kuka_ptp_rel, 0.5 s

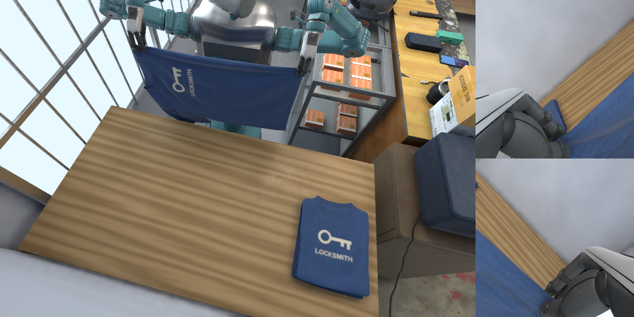R joints 153 72 -84 123 101 -101 52, 385 -306 408, 9 0 -100, 100 0 9, 1, tips 14 35 125, 22 51 126, 3 51 128. L joints 145 71 -74 123 100 -104 53, 383 304 407, 9 0 -100, -100 0 -9, 0, tips 15 -35 125, 22 -50 126, 6 -50 125. Torso joints 228. Base. Camera 1151 172 1045, -49 -5 -87, -17 98 4

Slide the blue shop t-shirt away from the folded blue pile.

R: GRIP(0.0)
SET_base({forward -0.4, left -0.2, turn_left 0.00})
